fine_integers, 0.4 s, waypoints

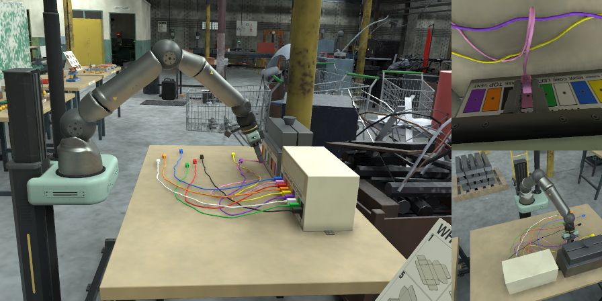R 701 158 68, 39 0 -92, 0 100 0, 14. Base. Camera 408 -1395 533, 9 96 -27, 100 -9 3
70082,15816,6797,14,27419,15,1367,0,0,0

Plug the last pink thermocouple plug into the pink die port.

71434,15740,6790,10,27412,11,0,4,16,0
